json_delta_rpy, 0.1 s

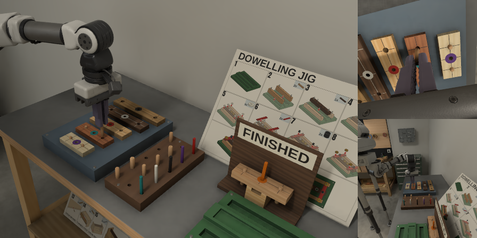R 580 -123 80, 0 0 -100, -99 11 0, 6. Base. Camera 44 -669 571, 73 43 -54, 53 -84 5

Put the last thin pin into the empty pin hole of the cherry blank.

{"arm": {"position": {"x": -0.5, "y": 0.1, "z": -2.2}, "grip": 0.00}}
